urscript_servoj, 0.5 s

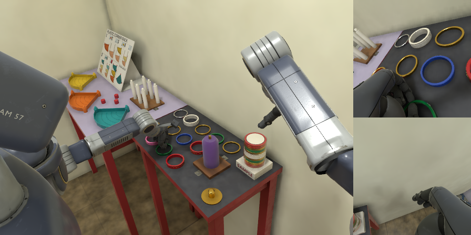R joints 16 105 -71 75 70 -105 111, 573 -53 319, 11 36 -93, 63 -75 -21, 96, tips 15 -12 123, 21 106 124, 4 106 125, -13 107 122, -28 104 102. L joints 69 57 -81 78 29 -64 56, 555 455 -4, 5 -5 -100, -74 -67 0, 0, tips 17 -37 106, 19 -54 108, 6 -44 74, -10 -40 66, -22 -39 60. Torso joints 582. Base. Camera 80 -298 718, 49 67 -55, 75 -65 -12
servoj([0.2830, 1.8387, -1.2449, 1.3006, 1.2244, -1.8339, 1.9380]) # right
rq_move(0) # right
set_thumb([0.015, -0.012, 0.123]) # right
set_index([0.021, 0.106, 0.124]) # right
set_middle([0.004, 0.106, 0.125]) # right
set_ring([-0.013, 0.107, 0.122]) # right
set_little([-0.028, 0.104, 0.102]) # right
servoj([1.1988, 0.9987, -1.4153, 1.3611, 0.5054, -1.1241, 0.9742]) # left
rq_move(255) # left
set_thumb([0.017, -0.037, 0.106]) # left
set_index([0.019, -0.054, 0.108]) # left
set_middle([0.006, -0.044, 0.074]) # left
set_ring([-0.010, -0.040, 0.066]) # left
set_little([-0.022, -0.039, 0.060]) # left
set_torso([0.582])
set_base([0.000, 0.000, 0.0000])

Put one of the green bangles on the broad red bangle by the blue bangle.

servoj([0.2839, 1.8386, -1.2443, 1.3008, 1.2247, -1.8339, 1.9376]) # right
servoj([1.1458, 1.0444, -1.3634, 1.3875, 0.5192, -1.2269, 1.0192]) # left
set_thumb([0.018, -0.042, 0.103]) # left
set_index([0.020, -0.048, 0.105]) # left
set_middle([0.006, -0.044, 0.070]) # left
set_ring([-0.010, -0.040, 0.062]) # left
set_little([-0.020, -0.040, 0.056]) # left
set_base([0.000, 0.000, -0.0002])
